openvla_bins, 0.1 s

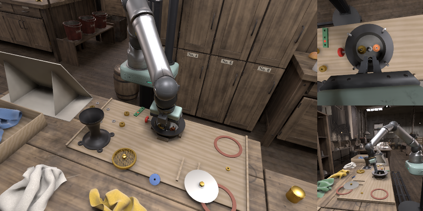R 31 81 772, 4 61 79, 93 27 -25, 13. Camera 610, 6 -78 -62

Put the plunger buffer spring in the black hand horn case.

128 129 129 128 128 128 0
